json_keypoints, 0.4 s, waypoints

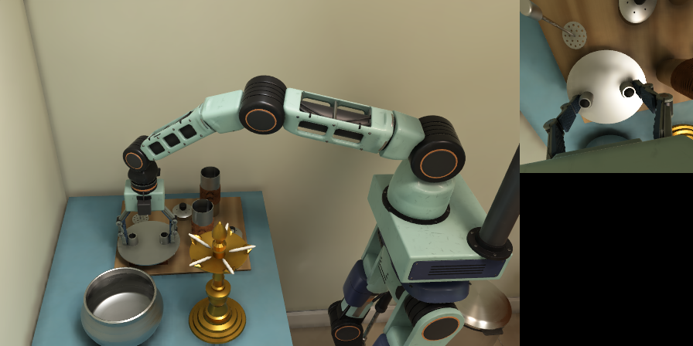R 648 -179 50, 1 0 -100, -100 -2 -1, 111. Base. Camera 511 828 1053, -12 -78 -61, -99 10 6
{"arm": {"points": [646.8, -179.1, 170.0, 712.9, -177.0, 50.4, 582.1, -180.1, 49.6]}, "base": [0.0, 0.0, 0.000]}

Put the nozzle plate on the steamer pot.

{"arm": {"points": [650.9, -150.9, 243.7, 707.0, -129.6, 124.2, 597.1, -172.6, 123.3]}, "base": [0.0, -0.1, 0.000]}
